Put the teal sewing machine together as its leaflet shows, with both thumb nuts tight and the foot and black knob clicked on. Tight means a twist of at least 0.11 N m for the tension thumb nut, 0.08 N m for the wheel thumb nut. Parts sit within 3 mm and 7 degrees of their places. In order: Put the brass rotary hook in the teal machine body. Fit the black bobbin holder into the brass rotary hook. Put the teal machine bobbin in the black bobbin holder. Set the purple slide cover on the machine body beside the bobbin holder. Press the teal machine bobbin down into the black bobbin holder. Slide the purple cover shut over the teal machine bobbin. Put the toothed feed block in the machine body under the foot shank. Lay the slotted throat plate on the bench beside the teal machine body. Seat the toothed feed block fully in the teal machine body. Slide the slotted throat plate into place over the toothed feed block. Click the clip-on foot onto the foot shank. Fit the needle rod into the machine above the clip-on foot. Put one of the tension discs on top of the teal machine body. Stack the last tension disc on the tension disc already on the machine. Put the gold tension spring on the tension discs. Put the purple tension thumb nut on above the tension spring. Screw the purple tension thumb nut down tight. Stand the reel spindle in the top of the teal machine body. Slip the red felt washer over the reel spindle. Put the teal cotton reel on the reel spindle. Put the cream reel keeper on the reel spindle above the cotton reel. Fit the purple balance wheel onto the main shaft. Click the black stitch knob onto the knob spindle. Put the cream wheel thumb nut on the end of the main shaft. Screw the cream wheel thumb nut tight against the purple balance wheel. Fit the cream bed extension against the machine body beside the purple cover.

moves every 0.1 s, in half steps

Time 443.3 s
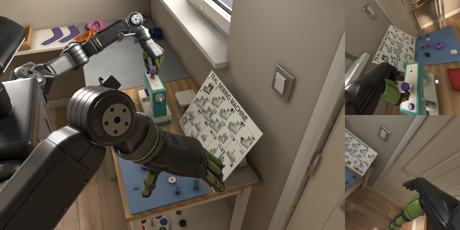C540 R501605328499600500596501530096t515488623i521606624m504606625r487607622l472604602e435587265 L474670529499600501422499562019t515478624i515429625m506457573r490460562l479461557e397643512

L498498500500452498500m500500502r500500502l500500502
L498498500500434500500r500500502e435492508
L498498500500420500500r500500502
L500498498500414498500r500500502l500499501
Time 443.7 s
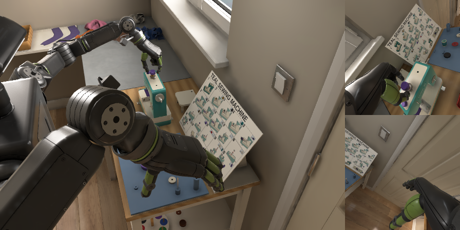C540 R500604328499600500596501530096t515488623i521606624m504606625r487607622l472604602e435587265 L474670530499600501401499515019t515477624i515429625m506457574r490460565l478461559e384642513

L500498498500412498500
L500498498498412498500
L500498500498410498500
L500498500500410500500
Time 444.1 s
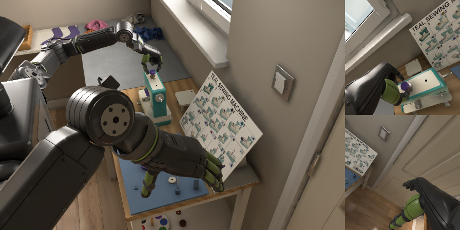C540 R500604327499600500596501530096t515488623i521606624m504606625r487607622l472604602e435587265 L474670530500600500409500458019t515477624i515429625m506457574r490460566l478461560e378639514

L500498500500412500500
L500498500500416500500
L498498500500426500500
L498498500500448500500
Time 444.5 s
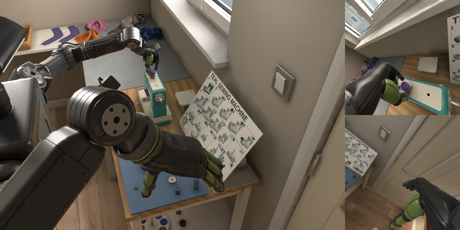C540 R501605327499600500596501530096t515488623i521606624m504606625r487607622l472604602e435587265 L475670530501600500454500411019t515477624i515429625m506457574r490460566l478461560e388644513

L498498500500476500500
hold
hold
L497498497500500502500t500496500i500504500
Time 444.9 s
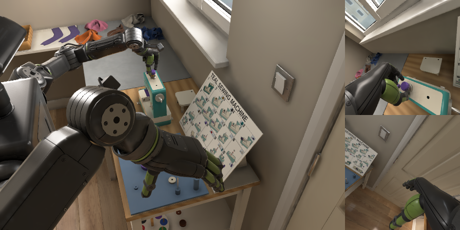C540 R501604327499600500596501530096t515488623i521606624m504606625r487607622l472604602e435587265 L474670530501600500459500409019t515477624i515429625m506457574r490460566l478461560e390645512

L498498498
Lt500496500
Lt500496500i500504500
Li500504500
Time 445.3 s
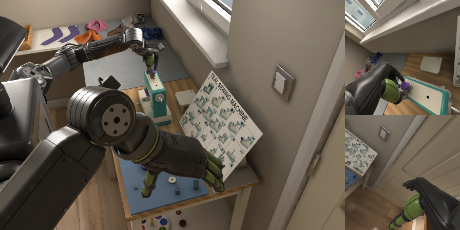C540 R501605327499600500596501530096t515488623i521606624m504606625r487607622l472604602e435587265 L474670530500600500459500409013t515473624i515433625m506457574r490460566l478461560e391645512

Lt500496500i500504500
Lt500501500i499500500
Lt501493498i501507498m500500499r500500499l501500499
Lt501486496i502514496m500500497r500500497l501500497
Lt502480494i503519494
L498498500500514500500i503518494m500500497r500500497
L498498500500542500500t502481494i503518494m500500497r500500497l501500498
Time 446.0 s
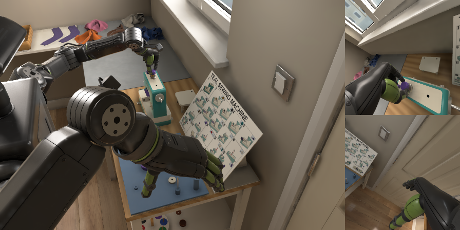C540 R501605327499600500596501530096t515488623i521606624m504606625r487607622l472604602e435587265 L474670530500600500452500413009t515471624i516437625m507457570r490460563l479461557e390645512

L498498498500566500500m500500497l501500498
L498498498500584500500m500500497r500500497l500500498
L498498498498592500500m500500497r500500497l500500498e454470504
L498496498498594500500
